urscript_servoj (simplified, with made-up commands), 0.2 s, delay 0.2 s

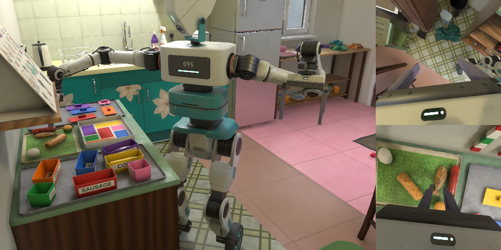R joints 90 97 -97 87 -98 70 33, 373 -665 73, 19 -17 -97, -66 -75 0, 32. L joints 127 122 -85 129 -84 116 -172, 225 499 220, 26 0 -97, 0 -100 0, 128. Torso joints 336. Base. Camera 1418 600 675, -83 -40 -39, -42 91 -2
right: servoj([1.5645, 1.6916, -1.6846, 1.5197, -1.7037, 1.2297, 0.5766])
right: rq_move(191)
left: servoj([2.2215, 2.1290, -1.4907, 2.2452, -1.4716, 2.0178, -3.0102])
left: rq_move(0)
set_torso([0.336])
set_base([0.000, 0.000, 0.0000])

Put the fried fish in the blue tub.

right: servoj([1.5686, 1.6688, -1.6704, 1.4880, -1.6911, 1.2747, 0.6048])
right: rq_move(151)
set_base([0.000, 0.000, -0.0001])
